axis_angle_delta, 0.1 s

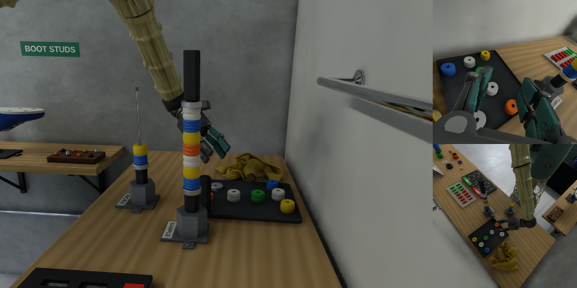R 812 -391 141, 7 -84 -54, -100 -9 1, 54. Base. Camera 301 -1048 404, 59 76 -28, 79 -61 2

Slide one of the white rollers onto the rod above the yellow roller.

position: 2.1 -3.6 -2.9; rotation: 0.28 -0.01 -0.96 3.4
base: 0.0 0.0 0.0
